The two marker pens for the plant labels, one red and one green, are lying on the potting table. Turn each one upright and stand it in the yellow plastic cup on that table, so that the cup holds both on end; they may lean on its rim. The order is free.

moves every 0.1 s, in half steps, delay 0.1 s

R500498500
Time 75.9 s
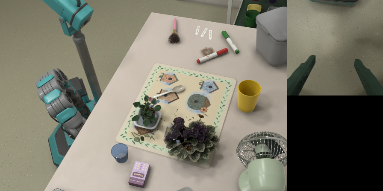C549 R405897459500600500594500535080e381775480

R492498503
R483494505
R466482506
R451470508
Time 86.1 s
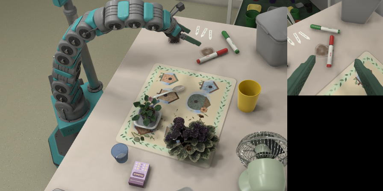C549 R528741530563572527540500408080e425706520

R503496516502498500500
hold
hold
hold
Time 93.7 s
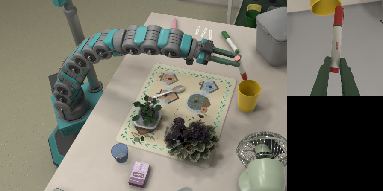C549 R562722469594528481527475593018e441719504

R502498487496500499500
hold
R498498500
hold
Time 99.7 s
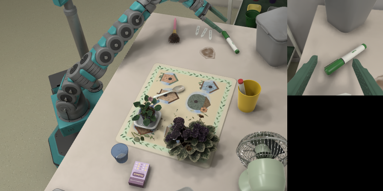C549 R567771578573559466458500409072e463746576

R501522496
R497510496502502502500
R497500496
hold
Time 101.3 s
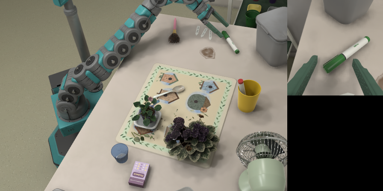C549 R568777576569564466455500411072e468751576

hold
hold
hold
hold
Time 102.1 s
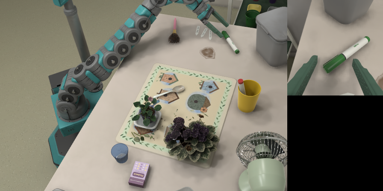C549 R568777576569564466455500411072e468751576

hold
hold
Re497490509
Re492478514
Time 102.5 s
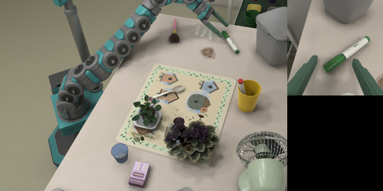C549 R568777576569564466455500411072e468751576

Re492480515
Re500492510
hold
hold
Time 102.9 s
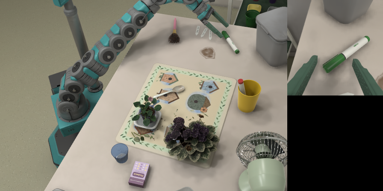C549 R568777576568564466455500411072e465745578

R500498498
hold
hold
hold
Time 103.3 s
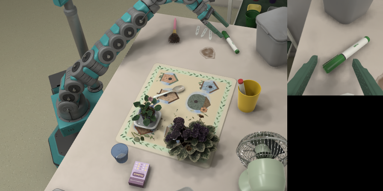C549 R568777576569564466455500411072e465745578

R498498498
R500500498500498502506
R501508494501496504500
R504516489503494506500
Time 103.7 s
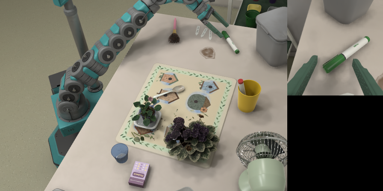C549 R568777576568565466456500410072e465745577

R506520489505490507500
R507522491503490508500
R503518491503494506500
R501512496
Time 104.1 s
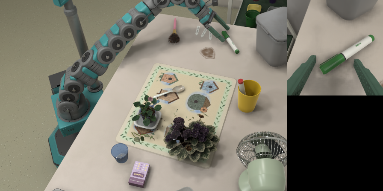C549 R570782574567569472461500408078e466744574

hold
hold
R498496500500500500460
R500498500500500500460
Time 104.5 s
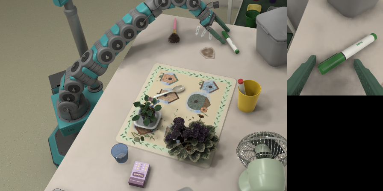C549 R570783574566570473462500407078e466744573

R500498498500500500460
R498498498500500498460
R498498498500500498460
R498498500500500500461
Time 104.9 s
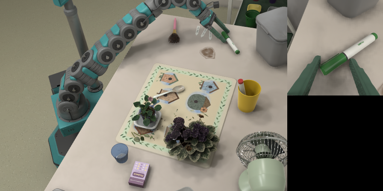C549 R570783574566570473462500407055e466744573

hold
hold
hold
R500498498500500500492
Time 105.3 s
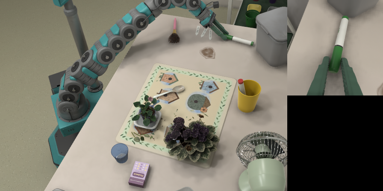C549 R570783574566570473462500407020e466744573

hold
hold
R498496498500500500504
hold
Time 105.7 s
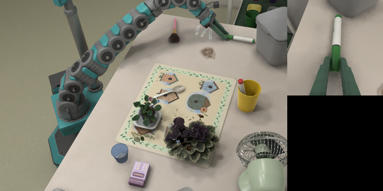C549 R570783574566570473462500407020e467745573

hold
hold
hold
hold
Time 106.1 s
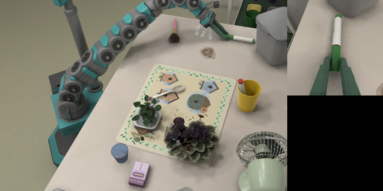C549 R570783574566570473462500407020e467745573

hold
hold
hold
hold
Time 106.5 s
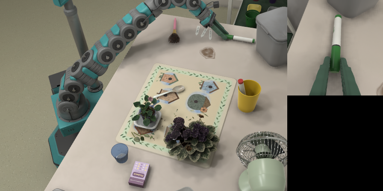C549 R570783574566570473462500407020e467745573

hold
Re510514496
Re513522492
Re515526491
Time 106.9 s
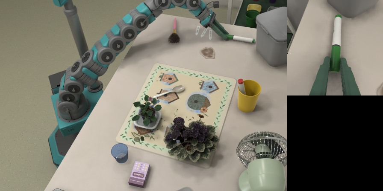C549 R570783574566570473462500407020e467745573

Re517530491
Re518534489
R500500500e521536490
Re521538492
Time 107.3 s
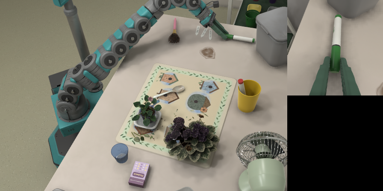C549 R570783574566570473462500407020e469749570

Re520538497
R499502496500500500500
hold
hold
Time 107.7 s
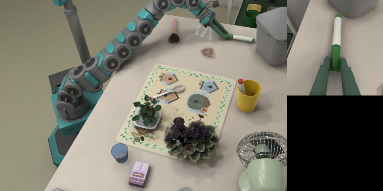C549 R570783574567569473462500407020e470752569

hold
hold
hold
hold
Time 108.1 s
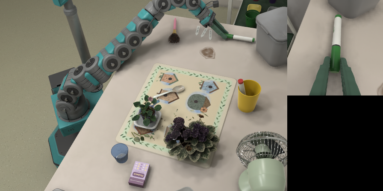C549 R570783574567569473462500407020e470752569

Re501494508
Re496484511
hold
hold
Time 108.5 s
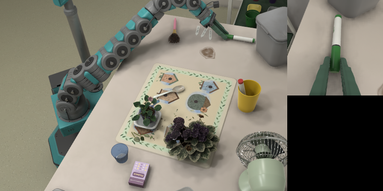C549 R571783574567570473462500407020e469750570

R497500496
hold
hold
R498500500
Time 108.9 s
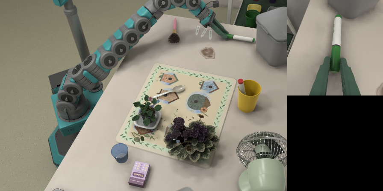C549 R570782574567569473463500407020e468748570

hold
hold
R493490495
R486478488
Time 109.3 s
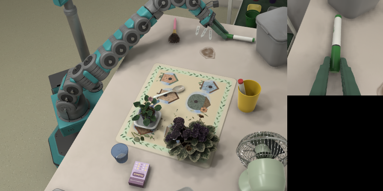C549 R570783574567569473463500407020e468749570

R476458476502504498500e476466492
R470440465507508495500e469450487
R469422450520522486500e464444480
R475422437530538477500
